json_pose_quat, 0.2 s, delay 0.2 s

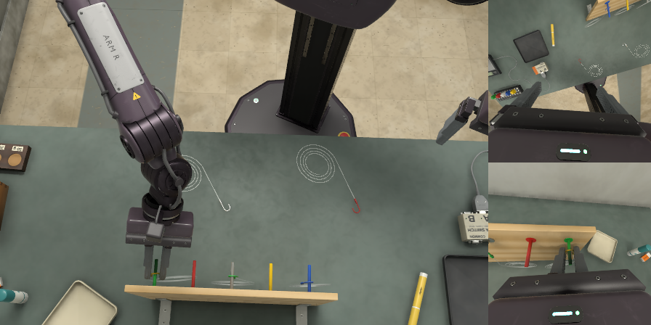R 687 -55 199, 71 15 -69, 39 -90 20, 15. L 359 336 468, 0 0 -100, 0 -100 0, 110. Camera 700 132 1028, -31 -15 -94, -43 90 0
{"right": {"position": [0.687, -0.055, 0.199], "rotation": [0.015, 0.892, 0.225, 0.392], "gripper": 0.015}, "left": {"position": [0.359, 0.336, 0.468], "rotation": [0.001, 1.000, 0.000, -0.001], "gripper": 0.110}}

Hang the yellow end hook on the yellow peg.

{"right": {"position": [0.678, -0.058, 0.204], "rotation": [0.014, 0.892, 0.224, 0.392], "gripper": 0.000}, "left": {"position": [0.360, 0.336, 0.468], "rotation": [0.000, 1.000, 0.000, 0.000]}}
